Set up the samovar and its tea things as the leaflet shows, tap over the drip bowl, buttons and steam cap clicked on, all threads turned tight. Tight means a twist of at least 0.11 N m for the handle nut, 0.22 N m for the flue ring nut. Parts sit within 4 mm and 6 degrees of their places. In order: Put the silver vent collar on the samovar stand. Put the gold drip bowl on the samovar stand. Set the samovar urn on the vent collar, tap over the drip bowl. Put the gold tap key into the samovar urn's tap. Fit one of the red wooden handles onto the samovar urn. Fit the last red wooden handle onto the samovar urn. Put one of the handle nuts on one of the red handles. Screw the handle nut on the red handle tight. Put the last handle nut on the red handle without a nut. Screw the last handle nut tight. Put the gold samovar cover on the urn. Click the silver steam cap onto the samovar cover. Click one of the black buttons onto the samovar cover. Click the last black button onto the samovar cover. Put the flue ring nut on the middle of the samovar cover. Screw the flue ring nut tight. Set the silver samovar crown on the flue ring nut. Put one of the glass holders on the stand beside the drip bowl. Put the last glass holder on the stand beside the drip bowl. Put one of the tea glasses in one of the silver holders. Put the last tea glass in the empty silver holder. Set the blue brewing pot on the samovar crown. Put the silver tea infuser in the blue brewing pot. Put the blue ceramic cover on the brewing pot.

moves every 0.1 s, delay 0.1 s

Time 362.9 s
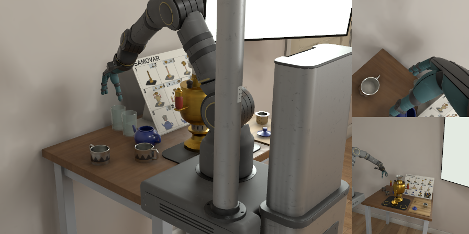C521 R450629638499600501442499581079t512493604i520585606m506586606e501548556

R514532509500522500500
R514532508500522500500
R515532507500522499500
R516531507500521499500
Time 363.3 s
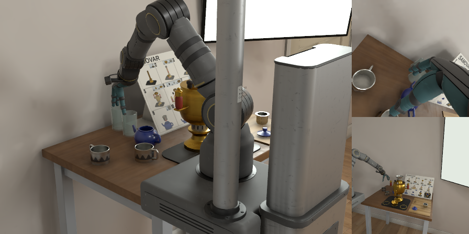C521 R455640641499600501463499593079t512493604i520585606m506586606e495552555

R516531506500521499500
R517531505500521500500
R517530503500521500500
R518528502500521500500
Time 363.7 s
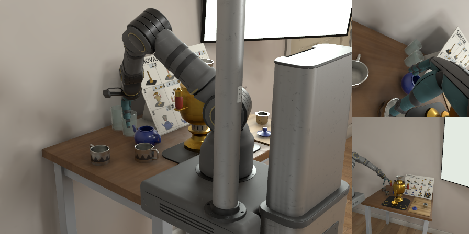C521 R461651643500600500489500599079t512493604i520585606m506586606e484560554

R519527501500521500500
R519526499500522500500
R519524497500522499500e476537487
R517521496500521499500
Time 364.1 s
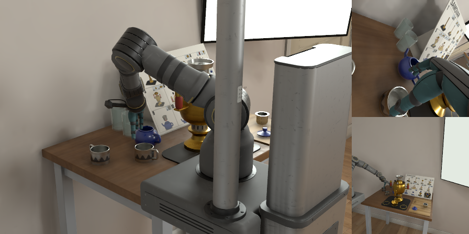C521 R468662642500600500520500598079t512493604i520585606m506586606e473574550

R514516496500519500500
R510511497500516500500
R506506498500510500500
hold
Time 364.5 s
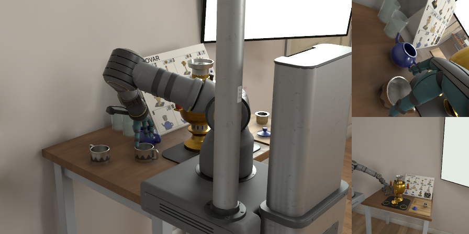C521 R472667641500600500540500592079t512493604i520585606m506586606e469583547

hold
hold
R501509500
R501517500
R501520500
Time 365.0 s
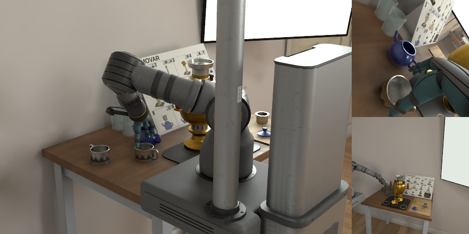C521 R472668641500600500541500591079t512493604i520585606m506586606e468584547

R500517500
R500510500
R500505500
hold
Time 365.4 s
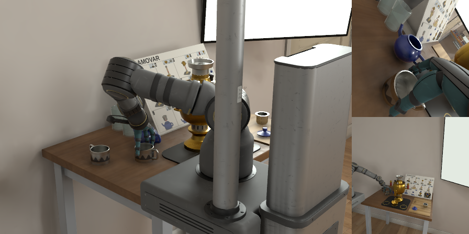C521 R473675641500600500541500591079t512493604i520585606m506586606e468588548

Rt500502500i500500499m500498500
Rt500508500i500495500m500492500
Rt500512500i500491500m500489500
Rt500511500i500494499m500489500
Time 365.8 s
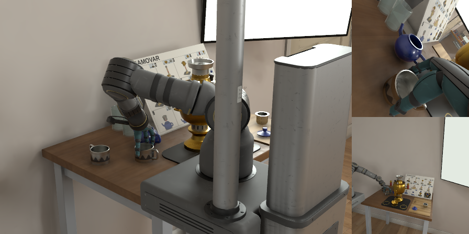C521 R473675641500600500541500591070t513498605i520580607m506582606e468588548

Rt500510500i500509498m500489500
Rt500501500i500508499m500499500
Rt500506500i500502500m500498499
Rt500513500i500492501m500495499
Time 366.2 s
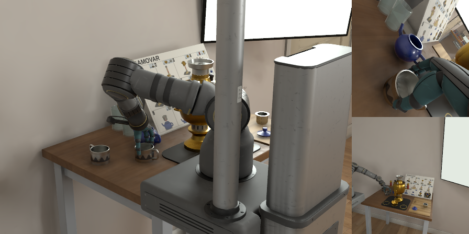C521 R473675641500600500541500591064t513503605i520584606m506576606e468588548

Rt501517499i500493501m500492499
Ri500496500
Rt501517499i500497499
hold
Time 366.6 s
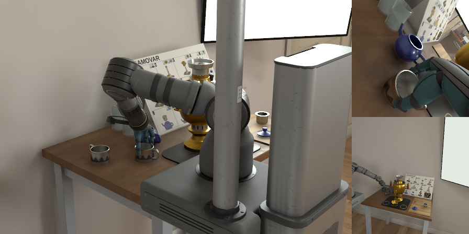C521 R473675641500600500541500591059t513505605i520578607m506575605e468588548

Rm500492499
Rt500516499i500498500m500489499
R500496500500499499500i499496500m500487498
R500482500500497499500
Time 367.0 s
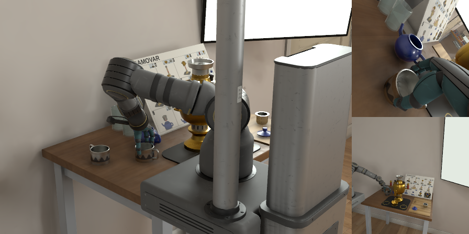C521 R473675641500600500541500591057t513507605i520577606m506576605e468587548

R500464500500495500500
R501449499500493500500
R503441498500491500500
R505438497500490500500
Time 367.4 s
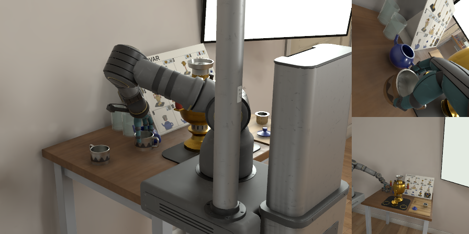C521 R473661641500600500534499594057t513507605i520577606m506576605e470579546

R506436497499490500500
R508437497499490500500e524462486
R510437497499490500500
R512438496500489500500
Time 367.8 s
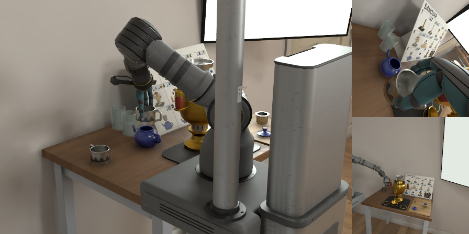C521 R475638639500600500522500598057t513507605i519577606m506576605e478563541

R515438496500489500500
R518439498500489500500
R520440501499489499500
R522442507499489499500
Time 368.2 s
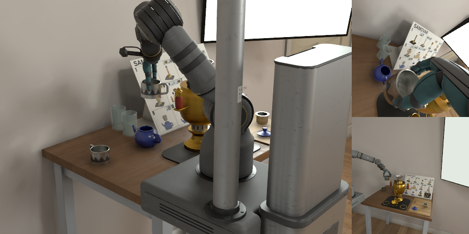C521 R481612638500600500506500600057t513507605i519577606m506576605e494548536

R523443514500489500500
R528447520500488500500t499516498i500497500m500488499
R533452524500488500500
R541458524500489500500
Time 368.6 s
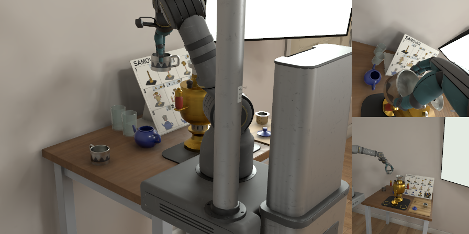C521 R491593644500600500491500600057t513507605i520577606m506576605e507542541

R547464521500489500500
R553471514500489500500
R558479507500489500500
R561488500500489500500
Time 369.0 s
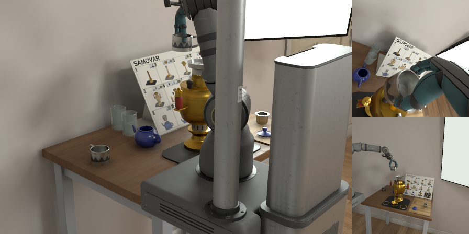C521 R510582650500600500477500597057t512507604i520577606m506576605e517540547

R562496496500489500500
R560508494500488500500
R557519494500487500500
R552530500500487500500
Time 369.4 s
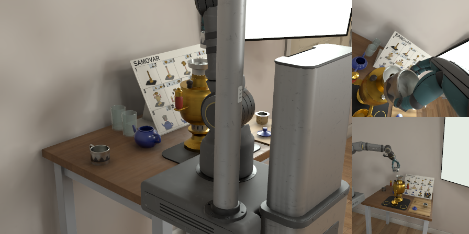C521 R530582648500600500464500593057t512507604i520577606m506576605e522539549

R547538508500487499500
R540546515500487499500
R534551518500488499500
R528554518500489500500e508526547
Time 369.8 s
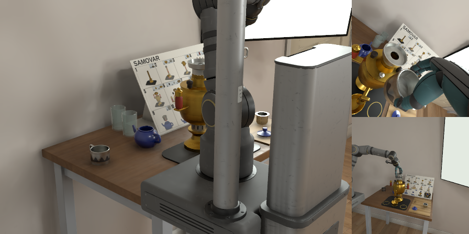C521 R546597652500600500449500586057t512507604i520577606m506576605e523543561

R524556517500489500500e510528543
R519558515500489500500e513530539
R516559514500489500500e515530535
R512560512500489500500e515531531
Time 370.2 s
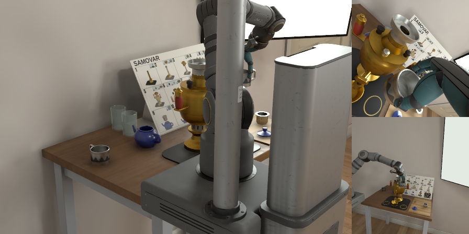C521 R555618658500600499437501578057t512507604i520577606m506576605e526553577

R510561511500489499500e515533528
R507562509501490499500e515534525
R505562507501490499500e514535522
R503562505500490500500
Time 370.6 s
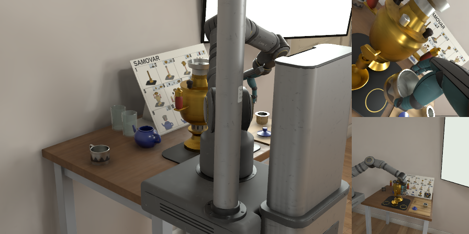C521 R559644662500600499426501567057t512507604i520577606m506576605e533569591

R502562504500490500500
R501559503500490500500
R500553502501491500500
R500535501
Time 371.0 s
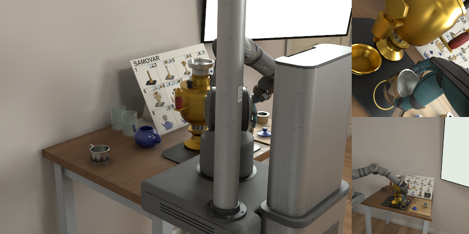C521 R559663663500600499419501558057t512507604i520577606m506576605e538580596

hold
hold
Rt501516499
hold
hold
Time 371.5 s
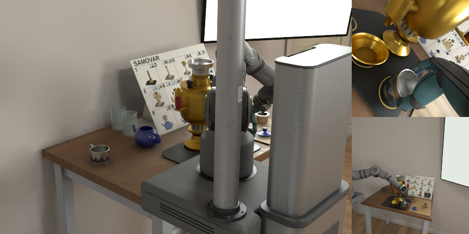C521 R559670663500600500417500556057t512507604i520577606m506576605e540586597

hold
R499499500500499500500
hold
hold
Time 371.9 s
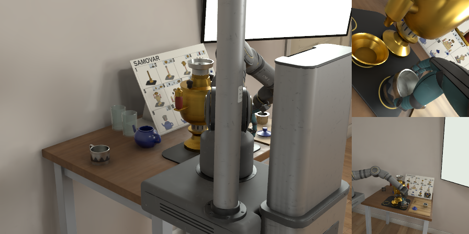C521 R559670663500600500416500555057t513507605i520577606m506576605e540586597

hold
R499503499501500499500
R499507498502500498500
R499508498
R499507499
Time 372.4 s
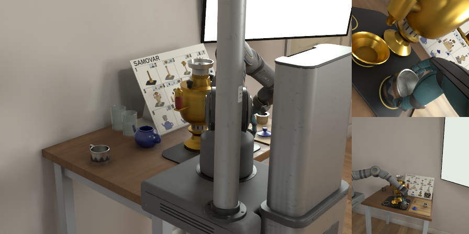C521 R559672663502600501416501555057t513507605i520577606m506576605e540586597

R500504500
hold
hold
hold
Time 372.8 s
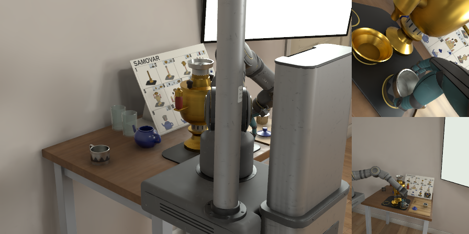C521 R559673663502600502416501555057t513507605i520577606m506576605e540587597

Rt500508500i499498501m500493500
Rt499500500i500500501m500499500
Rt500499500i500501500m500501500
Rt500499500i500502500m500502500
Rt500498500i500503499m500502500
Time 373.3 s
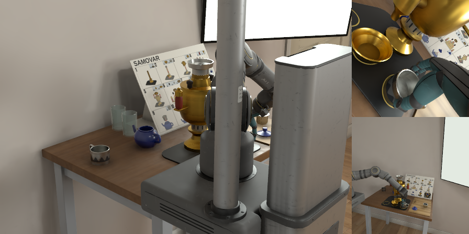C521 R559673663502600502416501555061t513505605i520578606m506578605e540587597

R499500500t500498500i500503500m500503500
Rt500490500i500506499m500506500
Rt500492500m500504500
Ri500502500
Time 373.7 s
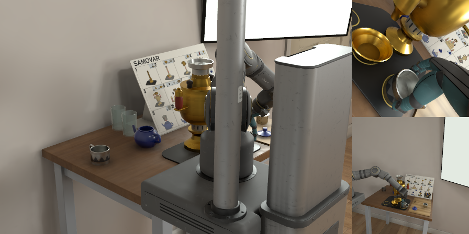C521 R559673663502600502416501555071t513499605i520583606m506582605e540587597

Ri500499500
R500492500
R500478500e494489498
R499461500500499500500t500497500i500503500m500502500
R498447498500498500500
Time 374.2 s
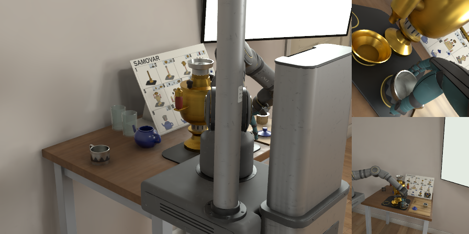C521 R559670663502600502416501555074t513496605i520583606m506583605e539585597

R498439496500496500500
R497436493500496500500
R496436490499496500500
R494437486499496500500e490469483
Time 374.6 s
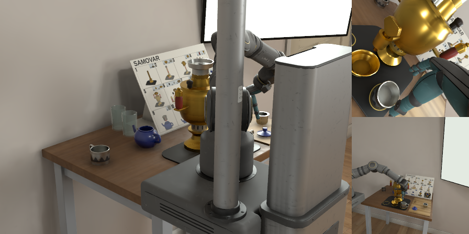C521 R559650662502600502414500552080t513493604i520586605m506585605e536574593

R491438483499496501500
R486440479499496501500
R481444475499496501500
R475448470499495500500
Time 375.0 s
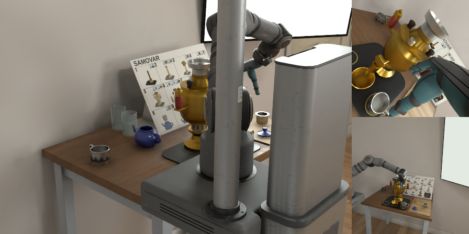C521 R556627656501600502412500548080t513493604i520586605m506585605e533562585

R468456467499495500500
R460466464499495500500
R453478464499495500500e485470453
R448490465499495501500e490475451
